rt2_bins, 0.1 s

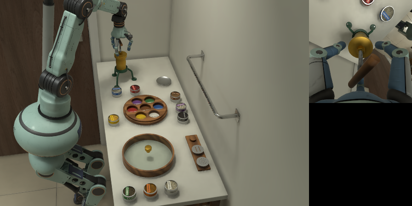R 305 346 216, 0 0 -100, -100 -9 0, 80, tips 0 -48 146, 42 24 147, -42 24 147. Base. Camera 152 -1455 1247, 15 77 -62, 98 -18 2

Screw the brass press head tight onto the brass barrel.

0 128 128 121 128 129 128 110 128 128 128 128 128 128 128 128 128 128 128 128
